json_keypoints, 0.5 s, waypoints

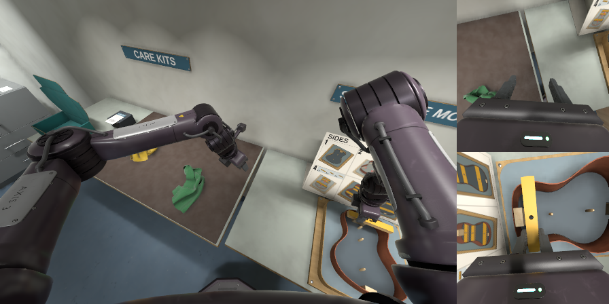R 368 -522 926, -11 -22 -97, -88 47 0, 23. L 547 -56 1053, 30 -32 -90, -73 -68 0, 70. Base. Camera 137 -4 1561, 68 -2 -73, -3 -100 0
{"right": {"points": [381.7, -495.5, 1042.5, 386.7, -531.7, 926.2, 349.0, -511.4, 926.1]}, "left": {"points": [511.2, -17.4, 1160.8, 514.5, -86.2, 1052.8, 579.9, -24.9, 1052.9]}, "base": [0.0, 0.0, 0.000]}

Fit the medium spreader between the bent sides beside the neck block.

{"right": {"points": [379.2, -497.3, 1027.6, 374.5, -528.1, 911.2, 356.4, -518.6, 911.2]}, "left": {"points": [511.0, -17.5, 1160.8, 514.4, -86.3, 1052.8, 579.8, -25.0, 1053.0]}, "base": [0.0, 0.1, 0.000]}
